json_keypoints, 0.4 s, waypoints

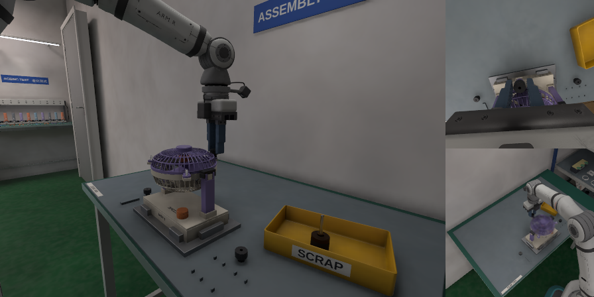R 558 -280 168, -1 0 -100, -37 -93 0, 26. Base. Camera 98 -593 275, 83 53 -19, 54 -84 1
{"arm": {"points": [558.4, -280.4, 287.8, 565.9, -259.1, 167.8, 549.3, -301.5, 167.9]}, "base": [0.0, 0.0, 0.000]}

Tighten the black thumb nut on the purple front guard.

{"arm": {"points": [558.0, -275.1, 288.3, 549.7, -263.0, 168.3, 565.0, -288.3, 168.4]}}
